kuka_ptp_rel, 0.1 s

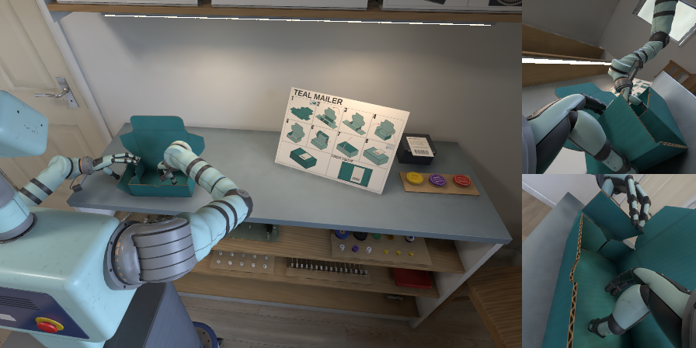R joints 55 27 -51 85 75 -68 18, 513 5 15, 0 1 -100, 53 85 1, 51, tips 12 7 104, 18 69 105, 4 73 105. L joints 21 38 -17 96 126 -53 -55, 486 133 79, 29 -66 -70, -29 64 -72, 81, tips 11 15 101, 18 -89 104, 3 -90 105. Torso joints 279. Base. Camera -208 -455 820, 70 10 -71, 13 -99 -1

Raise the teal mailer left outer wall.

R: GRIP(53.5)
L: PTP_REL {A1 1.68, A2 -0.37, A3 -0.71, A4 -1.24, A5 1.76, A6 -2.41, A7 -0.03}
L: GRIP(73.4)
